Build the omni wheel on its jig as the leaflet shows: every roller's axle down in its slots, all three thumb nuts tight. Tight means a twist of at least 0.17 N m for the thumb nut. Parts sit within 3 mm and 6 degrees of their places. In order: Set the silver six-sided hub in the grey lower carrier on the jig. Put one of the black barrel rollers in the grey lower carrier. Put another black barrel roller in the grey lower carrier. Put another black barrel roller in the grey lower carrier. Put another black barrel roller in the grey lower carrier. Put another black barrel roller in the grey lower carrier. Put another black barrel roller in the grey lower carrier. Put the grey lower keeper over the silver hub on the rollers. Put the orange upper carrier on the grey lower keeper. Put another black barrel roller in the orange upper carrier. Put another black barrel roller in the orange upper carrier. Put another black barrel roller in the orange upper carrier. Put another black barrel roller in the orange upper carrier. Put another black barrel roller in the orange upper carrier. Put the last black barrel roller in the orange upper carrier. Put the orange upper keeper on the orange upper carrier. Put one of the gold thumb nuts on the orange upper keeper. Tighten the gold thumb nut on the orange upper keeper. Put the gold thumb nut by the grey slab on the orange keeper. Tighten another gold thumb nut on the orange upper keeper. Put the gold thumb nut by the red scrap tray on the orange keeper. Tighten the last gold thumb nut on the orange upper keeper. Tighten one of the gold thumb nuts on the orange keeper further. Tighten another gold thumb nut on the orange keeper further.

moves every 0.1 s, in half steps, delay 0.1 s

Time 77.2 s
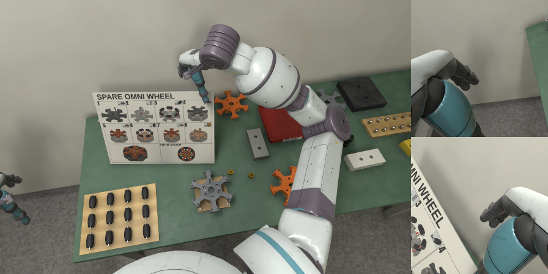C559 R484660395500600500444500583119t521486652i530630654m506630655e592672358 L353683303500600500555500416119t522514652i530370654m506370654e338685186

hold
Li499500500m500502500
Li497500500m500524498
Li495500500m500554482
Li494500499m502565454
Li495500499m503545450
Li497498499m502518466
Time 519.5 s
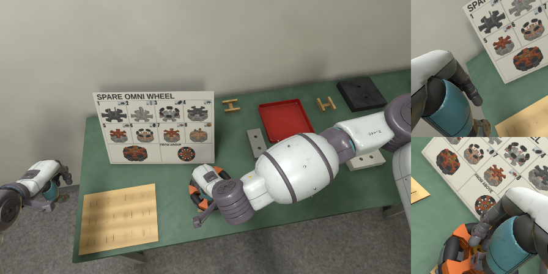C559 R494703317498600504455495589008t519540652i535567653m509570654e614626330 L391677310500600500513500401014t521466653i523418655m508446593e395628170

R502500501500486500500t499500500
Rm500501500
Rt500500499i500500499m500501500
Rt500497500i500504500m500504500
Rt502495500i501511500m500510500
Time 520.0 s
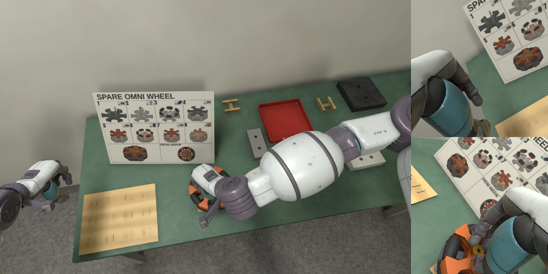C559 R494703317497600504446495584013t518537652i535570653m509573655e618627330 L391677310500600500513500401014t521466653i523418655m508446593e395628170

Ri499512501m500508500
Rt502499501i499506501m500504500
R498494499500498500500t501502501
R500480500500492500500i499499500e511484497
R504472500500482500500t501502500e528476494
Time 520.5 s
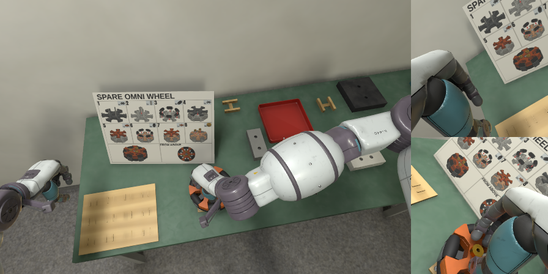C559 R494702317497600504445495584026t520534654i534580655m509581655e619625330 L391677310500600500513500401014t521466653i523418655m508446593e395628170

R509478501500466500500
R513490501498452499500
R515498502498442499500
R514498504500438500500e563498490
R514500504500438500500e551496489
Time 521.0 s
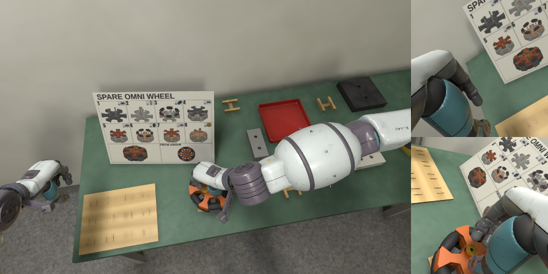C559 R496698317498600502421497561024t521536653i534580654m509581655e630624329 L391677310500600500513500401014t521466653i523418655m508446593e395628170

R514498504497440501500e543496491 Le500500500
R512500503497440501500
R514500504499440502500
R514502504499442502500
R513500506497444501500
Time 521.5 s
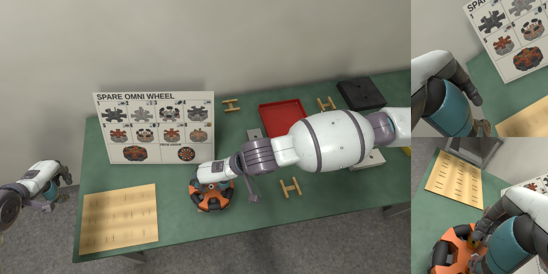C559 R500698318497600501400497509024t521536653i534580654m509581655e640624327 L391677310500600500513500401014t521466653i523418655m508446593e395628170

R511500505497442501500
R512502503497440501500
R513504501498438499500e480550509
R513504501498440499500e476540509
R511506502497448501500e471534508
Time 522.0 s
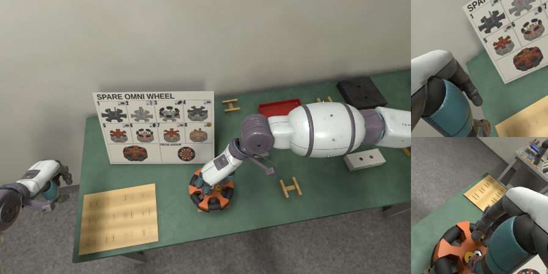C559 R503698319497600499410496457024t521536653i534580654m509581655e639636328 L391677310500600500513500401014t521466653i523418655m508446593e395628170

R509512501498460499500
R504522500500476500500
R500526500500490500500t500502500i500499500m500498500
R500520500t500506500i500496500m500495500
Rm500495500
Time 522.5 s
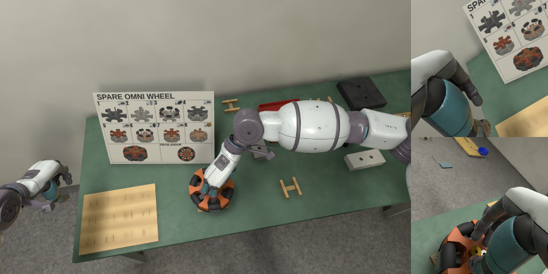C559 R505703319496600497427495432023t521536654i534579654m509579654e635643330 L391677310500600500513500401014t521466653i523418655m508446593e395628170

Rt500500499i500496500m500495500
Ri500496500m500495500
Ri500496500m500495500
Rt500499500i500496500m500495500
Ri500495500m500498500
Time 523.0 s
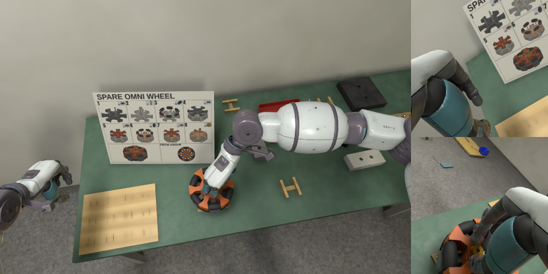C559 R505703319497600497427495432015t521537653i534572655m509571655e634643330 L391677310500600500513500401014t521466653i523418655m508446593e395628170

Ri500500499
Rt501506499i499499499m499497498
Rt501509498i499498499m499496498
Rt501507499
Rt501503500
R501500498t501504499i500497499
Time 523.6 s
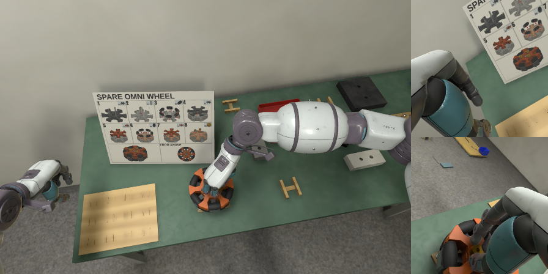C559 R505703319496600497427495432012t521538653i533572654m509569654e635644330 L391677310500600500513500401014t521466653i523418655m508446593e395628170

Rt501506498i500496499
Rt501508498m500497499
Rt501509498i499495499
Rt502513497i498494498m500495498
Rt502520494i498490496m500491496
Rt503522493i498489496m499490495
R501500498498510499500
R501500498498524499500t503522493
R501500498500534500500m500493497e528478494
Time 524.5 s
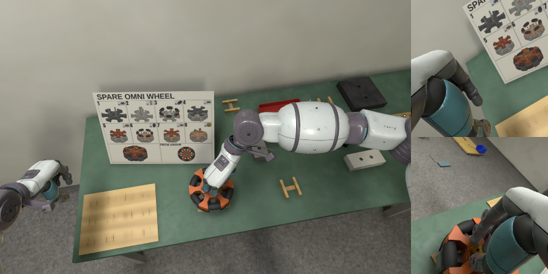C559 R505703319497600496424495436009t520539653i534572654m508567653e635643329 L391677310500600500513500401014t521466653i523418655m508446593e395628170

R501500498500540500500m500494497
R499500497500542500500
R501500498500542500500
R499498497501542503500e527460491
R499498497501542503500
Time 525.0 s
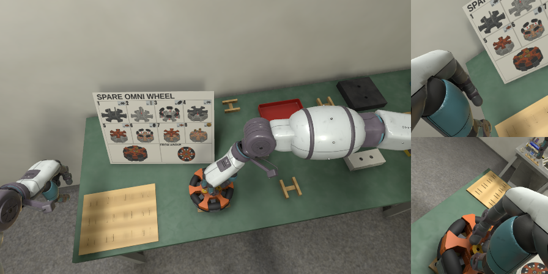C559 R505703319496600498404496471009t519540652i534571654m508567653e643635327 L391677310500600500513500401014t521466653i523418655m508446593e395628170

R499498497500542500500t506521493i497489496
R498500499500544500500
R498500499500544500500
R498498499499542502500
R498498499500542500500e498484499
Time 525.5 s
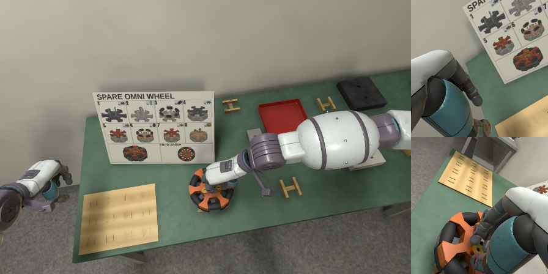C559 R505703319496600500400496506009t519540652i533571654m508568653e645627326 L391677310500600500513500401014t521466653i523418655m508446593e395628170

R498500499502544501500
R498500499502544501500t508521493m500491496
R499500502500540500500e488502504
R499500502500526500500
hold
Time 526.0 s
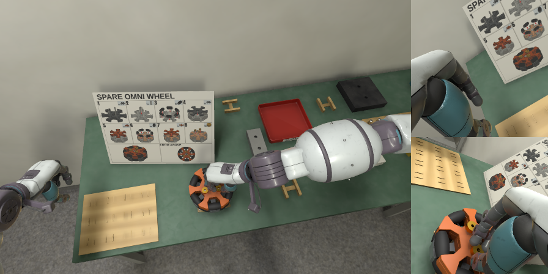C559 R505703319496600501410496543009t519540652i533570654m509569654e644626326 L391677310500600500513500401014t521466653i523418655m508446593e395628170

hold
hold
R499500502500504500500t509528490i498487495m499486494
R499500502500508500500t509529489i497486494m499486493
R499500502500514500500t509530489
R499500502500518500500m499486493
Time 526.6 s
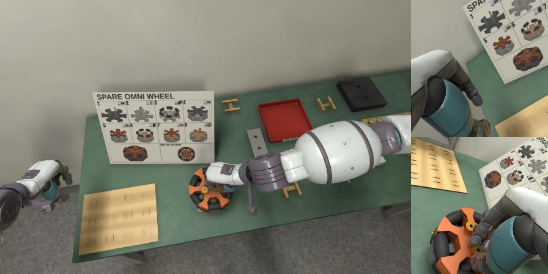C559 R505703319496600502411496545008t519540652i534569654m509569654e643627326 L391677310500600500513500401014t521466653i523418655m508446593e395628170

hold
hold
R500502500
Rt510530488
R500502500501500498500t508523493i498490496m499489495
R499502502501488498500t503508498i499497499m500496498
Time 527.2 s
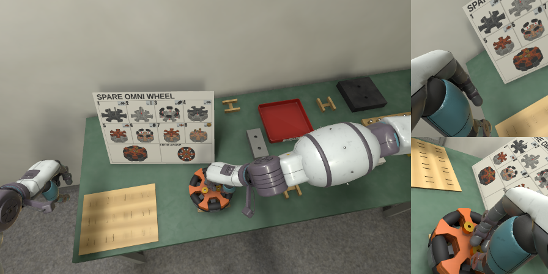C559 R505703319496600502415495552009t519540652i533569654m509569654e642627327 L391677310500600500513500401014t521466653i523418655m508446593e395628170

R499502502500478500500t500499500i499500500m500500499
R499502502499482502500i500501500m500501500e510494499
Rt499500500m500501500
R500500500500500500500t500500499i500501499m500501500
Rt500498500i500502500m500503500
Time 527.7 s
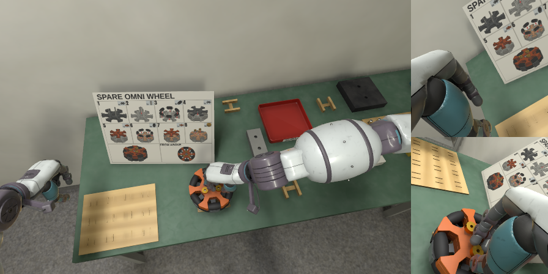C559 R505703319496600502409496541013t519537653i533571654m509570654e644626326 L391677310500600500513500401014t521466653i523418655m508446593e395628170

Rt501495500i500508500m500509500
Rt502495500i500509500m500511500
R500496500t502499500i501506500m500507500
R497482505500496500500t501502501i501502501
R491470511500490500500t501503501m500503502
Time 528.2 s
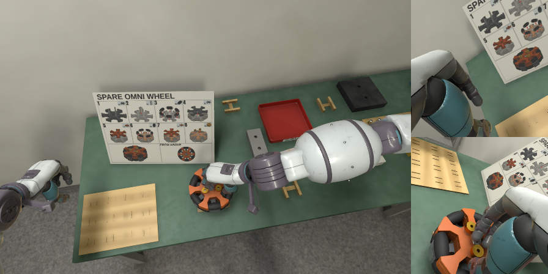C559 R505703319496600502409496542027t521532653i533580654m509579653e644626326 L391677310500600500513500401014t521466653i523418655m508446593e395628170

R481476523500474500500m500500501
R472492534498460499500m500499500
R469504539500458500500
R472512534500464500500e474510508
R483520520499478502500e481514507
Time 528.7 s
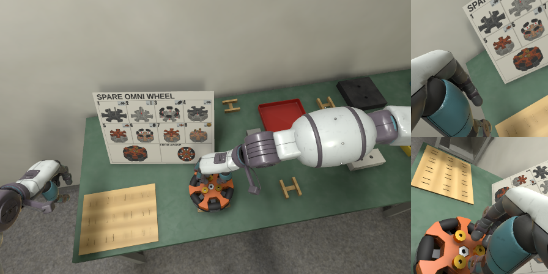C559 R500699326496600501402496518025t521535654i534580655m509581655e640624327 L391677310500600500513500401014t521466653i523418655m508446593e395628170

R493524507t500503500i500497500m500498500
R501520498t500506500i500494500m500495500
Rt500503500i500494500m500495500
Rt500500499i500494500m500495500
Ri500494500m500495500
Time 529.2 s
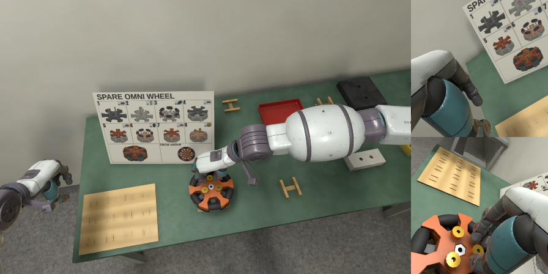C559 R498703328496600500400496508017t521538654i534575655m509576655e638627328 L391677310500600500513500401014t521466653i523418655m508446593e395628170

Ri500494500m500495500
Ri500493500m500495500
Ri499498499m500498500
Rt501505499i499497498m500499498
Rt501510498i499496498m500497498
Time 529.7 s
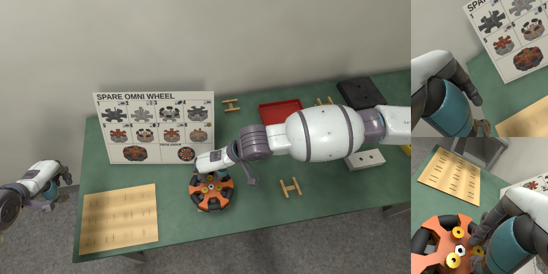C559 R498703328496600500400496508013t521536653i534569655m509571655e638627328 L391677310500600500513500401014t521466653i523418655m508446593e395628170

Rt501512497i499494498m499495497
hold
Rt501511498i498493498m500494498
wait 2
Rt502514496i498492497m499494497
R499500502500502500500t503524492i497487495m499489495
R499500502500514500500t504531488i496484493m498486493
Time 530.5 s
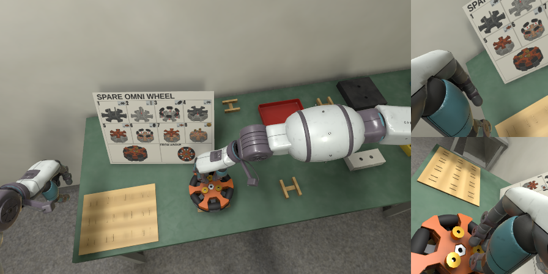C559 R498703328496600500400496508010t521539653i534568655m509570654e638627328 L391677310500600500513500401014t521466653i523418655m508446593e395628170

R499500502500526500500i496484493
R499500502501532498500t504532488i496482493m499485493
R499500502501534498500e493488500
R499500502500534500500
R501500503500532500500
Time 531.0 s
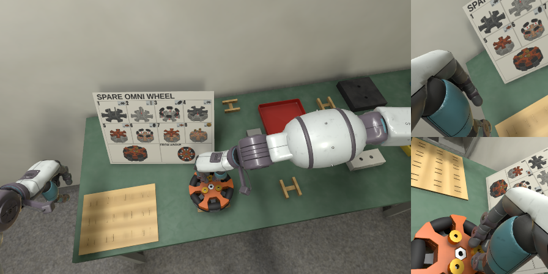C559 R498703328496600501405496532008t518540653i534566655m509570655e637624327 L391677310500600500513500401014t521466653i523418655m508446593e395628170

R501500503500524500500t509532488m498484492e490496501
R501500503502516501500
R501500503502512501500
R500500504500512500500
R500500504500512500500
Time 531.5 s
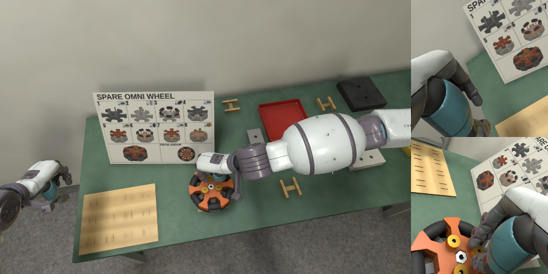C559 R498703328496600502413496549008t517540653i534566655m508570655e636625328 L391677310500600500513500401014t521466653i523418655m508446593e395628170

R500500504501512498500t511533487i496485493
R500500504501512498500
R500500504500512500500
R501500503500512500500
R501500503500512500500
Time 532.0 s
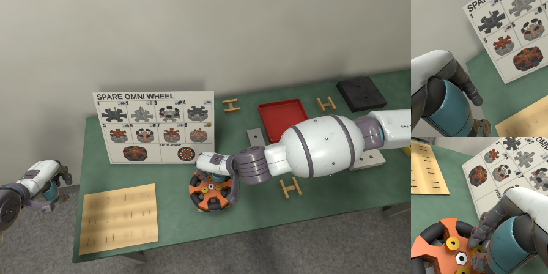C559 R498703328496600502419496558007t517540652i535565654m508570655e634625328 L391677310500600500513500401014t521466653i523418655m508446593e395628170

R500500504500512500500
R500500504500514500500
R500500504501520498500t512532487m499483491e480492502
R500500500500494500500
hold
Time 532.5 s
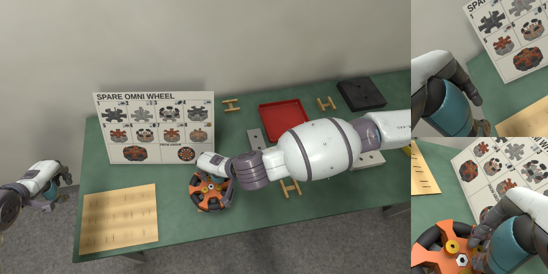C559 R498703328497600503423496564006t518541652i535566655m507569654e633625328 L391677310500600500513500401014t521466653i523418655m508446593e395628170

Rt513532488i494483493
Rt506531489i495484493m501485493
hold
R498500499
hold
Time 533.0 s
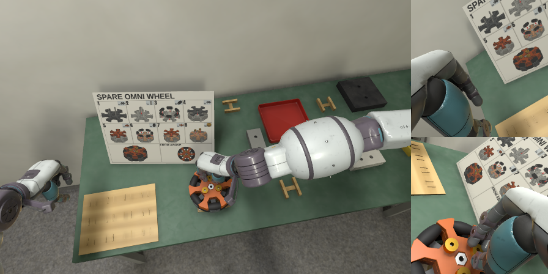C559 R498703328496600502421495561007t518541653i536566655m510569655e634625328 L391677310500600500513500401014t521466653i523418655m508446593e395628170

hold
hold
R500500500
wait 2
Rt507531487m498484491
R498500499500498500500t505522492i495489495m498488494
R498500499500486500500t501507499i498497499m500497499
R497500501500476500500t500499500i501500500m501500500
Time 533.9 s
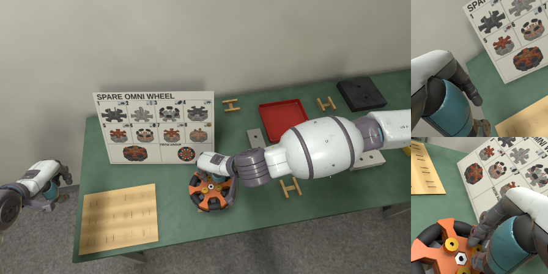C559 R498703328496600502420495560007t518540653i536567655m508569655e634625328 L391677310500600500513500401014t521466653i523418655m508446593e395628170

R497500501500482500500i501500500m501501500
Ri500501500
Rt500501500m500501500
Rt500498500i500504500m500503500
Rt501495499i501512500m500509499
Rt502494499i499512499m500510499
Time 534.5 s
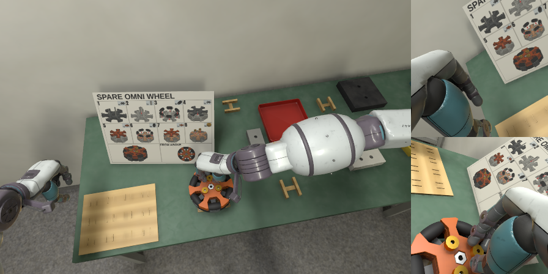C559 R498703328496600502414496551014t518537653i537569655m510572655e635625328 L391677310500600500513500401014t521466653i523418655m508446593e395628170

Rt502497500i498508500m499506500
R501496498t502500501i497502500
R506480494500494500500t501503501i498500500m500499500
R510468487500484500500t501504500e517474492
R520474475500466500500
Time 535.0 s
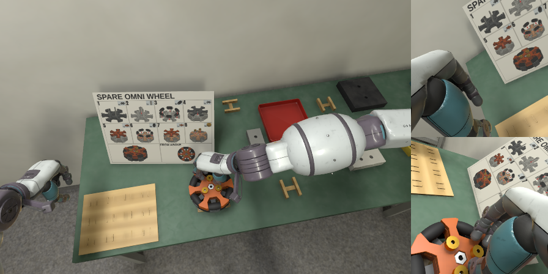C559 R498701327496600502413496548026t521534653i534580655m509581655e637623327 L391677310500600500513500401014t521466653i523418655m508446593e395628170

R529492464500452500500
R531504465500452500500
R525512471500460500500e528506494
R513522482500476500500e508508498
R504528493t500501500i500498500m500498500e499514502
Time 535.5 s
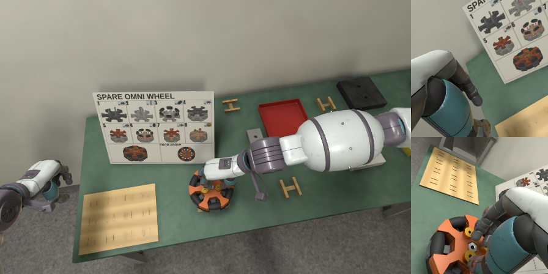C559 R504699320496600501401495516024t521536653i534580654m509580654e645622325 L391677310500600500513500401014t521466653i523418655m508446593e395628170

R499520497498498499500t500504500i500495500m500495500e501510503
Re499506502
R500500500t500499500i500495500m500495500
Ri500495500m500495500
Ri500495500m500495500
